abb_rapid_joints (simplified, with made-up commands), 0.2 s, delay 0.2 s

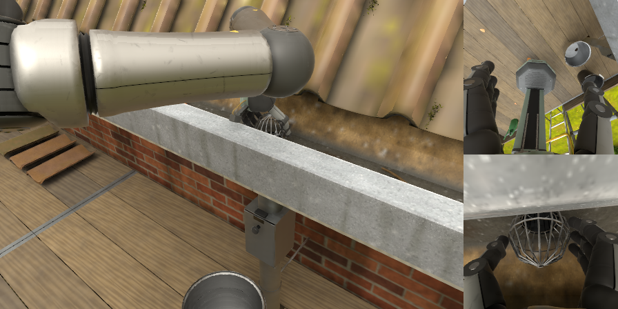R joints 59 73 -62 83 -73 -28 51, 546 -613 859, 25 -31 -92, 74 67 -3, 95, tips 0 -59 145, 23 48 147, 0 53 147, -23 52 147. L joints 130 -3 -122 77 -66 46 -102, 559 -28 1086, 0 0 -100, 0 -100 0, 126, tips 0 76 145, 23 -74 147, 0 -74 147, -23 -74 147. Torso joints 708. Camera -295 -461 1352, 82 -4 -57, -9 -99 -6
T_ROB_R: MoveAbsJ [58.9,73.1,-62.1,83.2,-73.4,-28.4,50.9], v10, fine, tool0;
T_ROB_R: g_MoveTo 94.8;
T_ROB_R: Set_thumb [0.0,-59.3,144.9];
T_ROB_R: Set_index [23.0,47.6,146.9];
T_ROB_R: Set_middle [0.0,53.1,147.1];
T_ROB_R: Set_ring [-23.0,51.8,147.1];
T_ROB_L: MoveAbsJ [129.8,-2.6,-122.1,77.3,-66.0,45.9,-101.7], v10, fine, tool0;
T_ROB_L: g_MoveTo 126.1;
T_ROB_L: Set_thumb [0.0,75.8,144.9];
T_ROB_L: Set_index [23.0,-74.1,146.5];
T_ROB_L: Set_middle [0.0,-74.1,146.5];
T_ROB_L: Set_ring [-23.0,-74.1,146.5];
Set_torso [708.4];

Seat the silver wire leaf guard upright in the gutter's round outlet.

T_ROB_R: MoveAbsJ [61.7,75.0,-59.7,88.8,-81.0,-28.1,55.8], v150, fine, tool0;
T_ROB_R: g_MoveTo 106.6;
T_ROB_R: Set_thumb [0.0,-64.1,144.8];
T_ROB_R: Set_index [23.0,61.0,146.9];
T_ROB_R: Set_middle [0.0,61.8,147.0];
T_ROB_R: Set_ring [-23.0,61.5,147.0];
T_ROB_L: MoveAbsJ [129.8,-2.6,-122.1,77.4,-66.0,45.9,-101.7], v10, fine, tool0;
